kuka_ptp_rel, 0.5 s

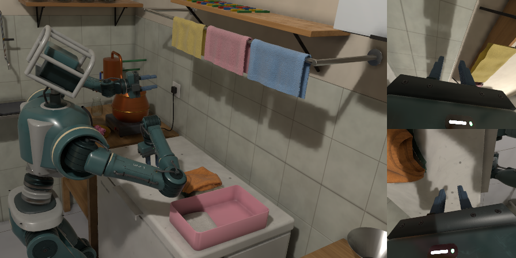R joints 69 29 -66 118 -108 102 169, 398 -60 123, 14 12 -98, -99 -2 -14, 30. L joints 106 63 -92 136 9 -64 -1, 508 178 409, 98 -17 11, -12 0 99, 36. Torso joints 394. Base. Camera -289 -1384 927, 51 77 -39, 85 -52 8

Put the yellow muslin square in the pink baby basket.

L: PTP_REL {A1 -5.78, A2 -1.42, A3 1.98, A4 -7.29, A5 -23.18, A6 4.26, A7 7.29}
